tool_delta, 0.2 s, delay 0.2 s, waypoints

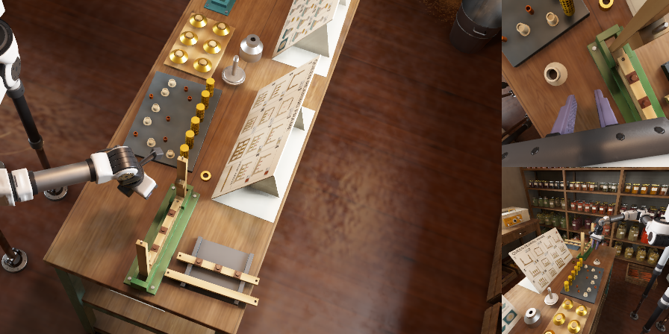R -118 1500 737, 15 97 19, 81 -2 -58, 30. Base. Camera 2404, 10 87 48, 99 -12 0

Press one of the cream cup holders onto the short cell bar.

R554487510483513545500 B500500500
